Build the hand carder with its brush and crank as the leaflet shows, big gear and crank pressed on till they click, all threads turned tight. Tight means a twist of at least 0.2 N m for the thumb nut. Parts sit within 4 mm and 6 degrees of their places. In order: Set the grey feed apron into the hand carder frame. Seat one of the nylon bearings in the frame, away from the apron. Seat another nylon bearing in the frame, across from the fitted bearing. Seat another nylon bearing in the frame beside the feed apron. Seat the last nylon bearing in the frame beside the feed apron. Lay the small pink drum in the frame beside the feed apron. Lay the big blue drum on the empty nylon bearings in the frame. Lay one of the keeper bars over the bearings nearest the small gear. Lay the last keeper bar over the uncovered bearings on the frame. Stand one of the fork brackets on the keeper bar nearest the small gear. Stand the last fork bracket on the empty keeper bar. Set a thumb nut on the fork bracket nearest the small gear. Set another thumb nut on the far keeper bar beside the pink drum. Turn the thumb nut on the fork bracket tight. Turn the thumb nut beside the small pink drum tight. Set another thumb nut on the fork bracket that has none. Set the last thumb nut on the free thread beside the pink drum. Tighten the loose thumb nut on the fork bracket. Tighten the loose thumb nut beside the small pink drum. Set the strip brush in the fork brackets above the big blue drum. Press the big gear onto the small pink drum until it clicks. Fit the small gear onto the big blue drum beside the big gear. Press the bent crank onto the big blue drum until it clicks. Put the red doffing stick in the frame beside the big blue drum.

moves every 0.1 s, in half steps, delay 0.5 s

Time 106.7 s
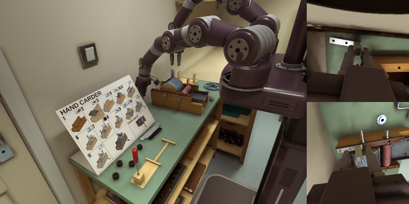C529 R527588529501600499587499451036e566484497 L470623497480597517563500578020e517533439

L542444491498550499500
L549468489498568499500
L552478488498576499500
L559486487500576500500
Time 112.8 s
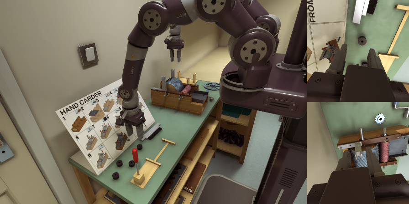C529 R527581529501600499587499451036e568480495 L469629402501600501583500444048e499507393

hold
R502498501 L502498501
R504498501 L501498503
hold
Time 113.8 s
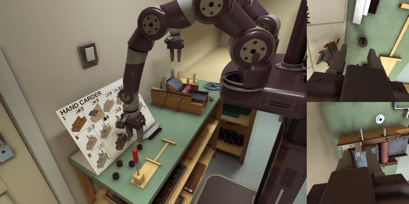C529 R527581529501600499587499451036e568480495 L469631402500600500583500444048e498511394

B500552501
B500552501
R504500501 B501545501
B501532501
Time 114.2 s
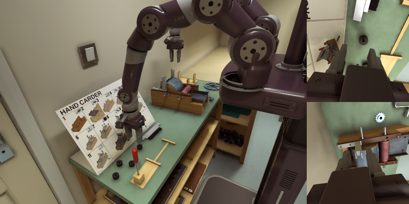C529 R526582527500600498587499451036e567480493 L467630400500600500583500444048e496511392

B500515500
hold
hold
hold
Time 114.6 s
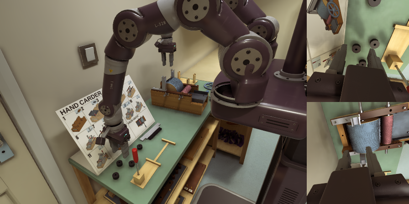C529 R511581506501600500587499452036e555480475 L453631380501600501583500445048e484511374

hold
hold
hold
hold
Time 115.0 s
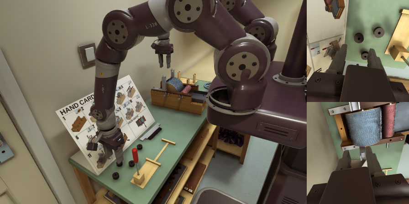C529 R509581503501600499587499451036e550480469 L450631376500600500583500445048e480510367

hold
hold
R492506476500488500500 L490498481
R482514448502476501500 L476498463
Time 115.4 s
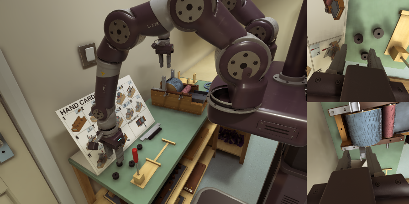C529 R508581502501600499587499452036e550480469 L450631375500600500583500445048e480511367

R471522420504466500500 L464496443
R466528401504456500512 L456496431
R463530393502452501500 L455496429
R463532391502450501500 L457494436
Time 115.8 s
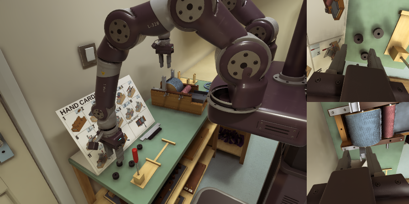C529 R508581502501600499588499452036e550480469 L450631375500600500583500445048e480511367

R461532392502450501500 L469496449497500501500
R461534392502450501500 L480498464
R462534390502448501500 L490496483
R462532390502448501500
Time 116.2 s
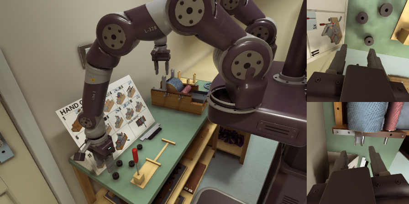C529 R502587484501600502598500479048e545480461 L442631363500600501583500445048e477512359

R462532390501450503500
R462534390501450503500
R460532390501450503500
R460532390501450503500
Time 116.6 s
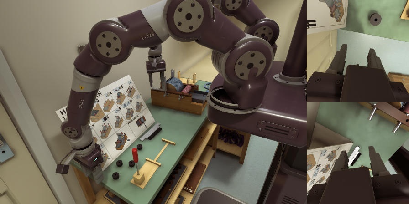C529 R494594461500600505599499516048e537482448 L435630353500600500583500445048e474515352

R462532390500450504500
R462532390500448504500
R460532390500448504500
R460532390500450504500
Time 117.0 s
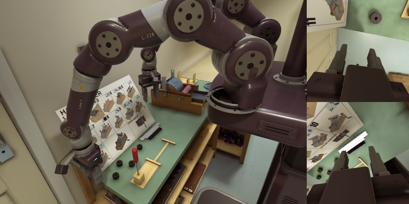C529 R486602437497600507586499551048e530488434 L435630353500600500583500445048e474515352

R460534390500450504500
R460534390500450504500
R461536392500448506500
R464542400500448506500
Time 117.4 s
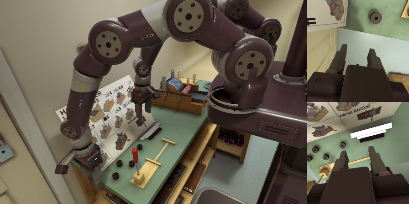C529 R477609413493600507561499579048e526497419 L435630353500600500583500445048e474515352

R477558428499464504500
R486572458
R494568483497496501500 L502498501
R501554498
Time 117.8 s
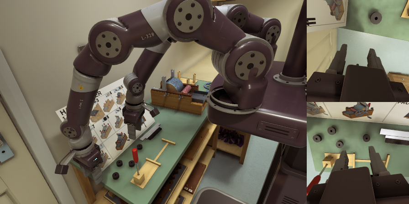C529 R469617389489599504527499596048e524510405 L435630353500600500583500445048e474515352

R501528503
hold
R502500501
hold
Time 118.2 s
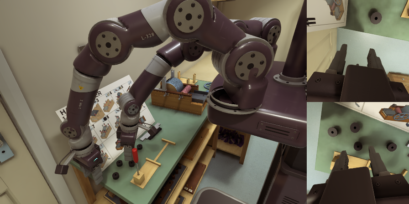C529 R465630376487599501506499600048e524529397 L435630353500600500583500445048e474515352

hold
hold
hold
R504496501
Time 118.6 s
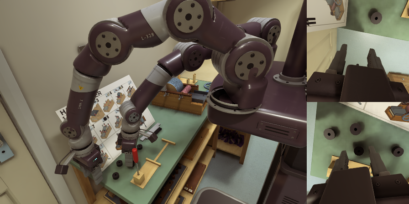C529 R464635376487599501506500600048e524538398 L435630353500600500583500445048e474515352

L504496501
hold
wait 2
R506512502502500501490
R506528502
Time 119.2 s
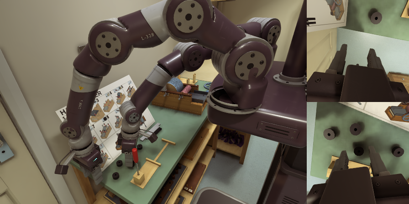C529 R464636376487599501506500600048e524538398 L435630353500600500583500445048e474515352

R506534502499500502500
R506528502
R504516501
R504504501500500500462
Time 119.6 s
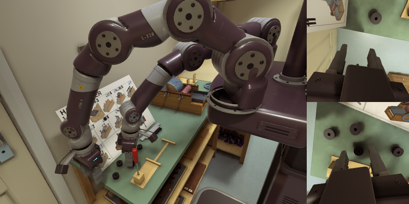C529 R464636376486599501506500600048e524538398 L435630353500600500583500445048e474514352

hold
hold
hold
hold
